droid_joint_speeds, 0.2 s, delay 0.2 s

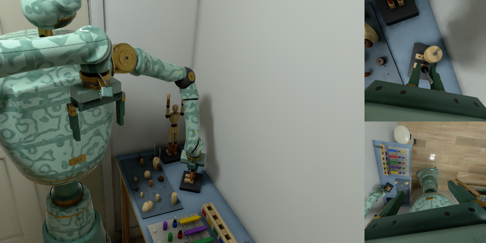R joints 123 17 -93 101 -94 109 -132, 348 -18 645, 0 1 -100, 0 -100 -1, 110. L joints 22 71 -83 84 68 -61 0, 164 551 108, -23 30 -92, 79 61 0, 22. Torso joints 515. Base. Camera 965 -336 1080, -61 60 -51, 67 74 7

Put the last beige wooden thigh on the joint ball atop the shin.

[0.00, 0.00, 0.00, 0.00, 0.00, 0.00, 0.00, 0.00, 0.14, -0.08, 0.06, 0.33, 0.08, -0.50, 0.43, 0.65, 0.000, 0.000, 0.000, 0.00]
